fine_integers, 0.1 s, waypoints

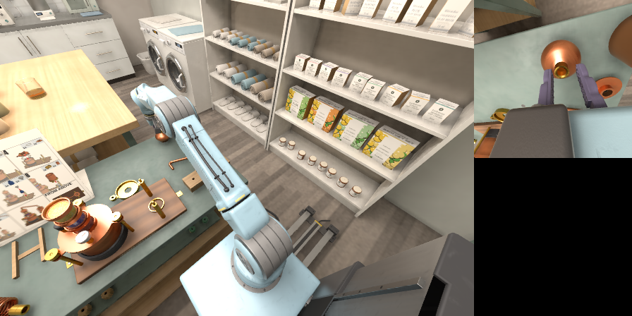R 781 -11 76, 18 0 -98, 0 -100 0, 33. Base. Camera 0 134 643, 50 -43 -75, -65 -76 0
78092,-1087,7571,31269,82,2785,3290,0,0,0

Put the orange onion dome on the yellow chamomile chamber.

78057,-1249,6670,31320,82,2662,3290,-9,56,1
